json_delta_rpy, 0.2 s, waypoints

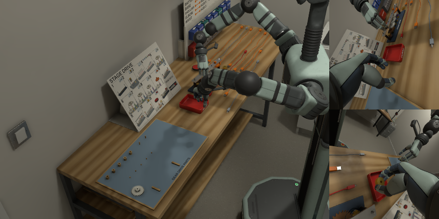R 487 -243 137, -1 0 -100, -13 99 0, 18, tips 13 23 104, 20 53 105, 5 53 105, -8 36 47. L 494 -21 138, 0 0 -100, -46 89 0, 36, tips 13 -15 104, 20 -63 105, 6 -64 105, -9 -34 56. Base. Camera 450 1386 1203, 12 -78 -62, -99 -11 -7

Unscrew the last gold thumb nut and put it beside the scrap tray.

{"right": {"position": {"x": -9.9, "y": 8.2, "z": -11.3}, "rotation": {"roll": 0.3, "pitch": 0.0, "yaw": -22.8}, "grip": 0.04, "thumb": {"thumb_x": 1.8, "thumb_y": 17.4, "thumb_z": -5.7}, "index": {"index_x": -1.7, "index_y": -9.7, "index_z": -3.2}, "middle": {"middle_x": -0.3, "middle_y": -7.6, "middle_z": -3.2}, "ring": {"ring_x": 0.0, "ring_y": -0.4, "ring_z": -0.1}}, "left": {"position": {"x": 0.2, "y": -0.4, "z": -0.1}, "thumb": {"thumb_x": -0.1, "thumb_y": 0.0, "thumb_z": -0.1}, "index": {"index_x": 0.0, "index_y": -0.5, "index_z": 0.1}, "middle": {"middle_x": 0.0, "middle_y": 0.4, "middle_z": 0.0}, "ring": {"ring_x": 0.0, "ring_y": 0.0, "ring_z": -0.2}}}
